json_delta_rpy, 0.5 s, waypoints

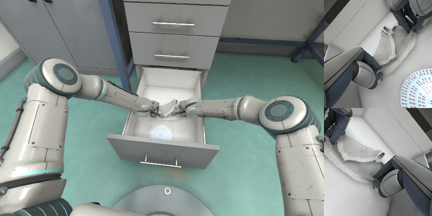R 638 -8 90, 1 -2 -100, 96 27 0, 1, tips 17 43 119, 21 59 122, 4 59 122, -12 54 120, -28 56 107. L 601 148 90, -1 -1 -100, -99 11 1, 1, tips 16 -43 119, 21 -61 122, 4 -58 123, -13 -58 120, -27 -60 108. Camera 124 14 786, 61 12 -79, 19 -98 0

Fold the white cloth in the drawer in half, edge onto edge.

{"right": {"position": {"x": -9.4, "y": -0.3, "z": 62.8}, "rotation": {"roll": 0.2, "pitch": 0.2, "yaw": -0.3}, "grip": 0.00, "thumb": {"thumb_x": -0.4, "thumb_y": 5.1, "thumb_z": -1.9}, "index": {"index_x": -0.4, "index_y": -5.7, "index_z": -1.4}, "middle": {"middle_x": 0.1, "middle_y": -1.6, "middle_z": -0.6}, "ring": {"ring_x": 0.0, "ring_y": -0.1, "ring_z": 0.0}, "little": {"little_x": 0.1, "little_y": -0.1, "little_z": 0.4}}, "left": {"position": {"x": -5.7, "y": 0.9, "z": 61.1}, "rotation": {"roll": 0.0, "pitch": 0.1, "yaw": -0.6}, "grip": 0.00, "thumb": {"thumb_x": 0.0, "thumb_y": -4.4, "thumb_z": -1.8}, "index": {"index_x": -0.1, "index_y": 3.3, "index_z": -0.8}, "middle": {"middle_x": 0.1, "middle_y": 2.6, "middle_z": -0.9}, "ring": {"ring_x": 0.0, "ring_y": 0.1, "ring_z": 0.0}, "little": {"little_x": -0.6, "little_y": 1.5, "little_z": 0.1}}}
